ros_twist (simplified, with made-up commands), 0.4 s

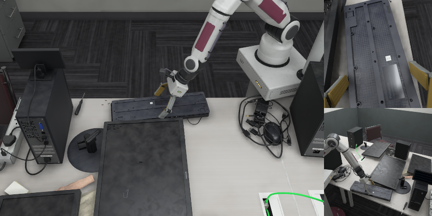R 616 78 42, 51 -10 -85, -15 -99 3, 128. Camera 917 1057 1119, -21 -65 -73, -96 29 2

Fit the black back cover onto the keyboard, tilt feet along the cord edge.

twist: {linear: {x: 0.006, y: 0.006, z: 0.000}, angular: {x: 0.00, y: 0.00, z: 0.00}}
gripper: {position: 0.123}
